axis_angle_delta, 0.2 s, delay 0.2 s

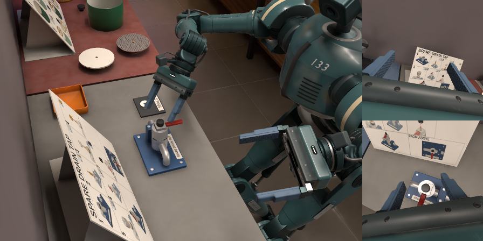R 504 -73 955, 54 34 -77, 53 -85 0, 74. L 463 339 1166, 97 -19 -14, -17 -97 19, 110. Base. Camera 776 726 1715, -28 -67 -68, -94 34 6

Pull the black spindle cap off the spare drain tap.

right position: -0.2 -0.2 -1.4; rotation: 0.21 0.21 0.95 0.1; gripper: 4.6
left position: 0.0 0.0 0.0
base: 0.0 0.0 0.0
